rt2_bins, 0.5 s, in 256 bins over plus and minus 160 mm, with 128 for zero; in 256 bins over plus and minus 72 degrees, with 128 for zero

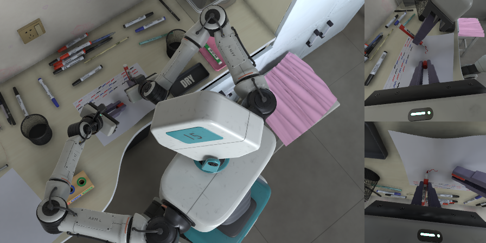R 488 -159 802, 57 -20 -80, 34 94 0, 15. L 469 -61 778, 1 -75 -66, -100 -2 0, 14. Base. Camera 15 337 2335, 14 -30 -94, -80 -60 7

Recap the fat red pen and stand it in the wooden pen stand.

0 132 115 127 128 128 128 255 128 128 128 128 128 128 255 128 128 128
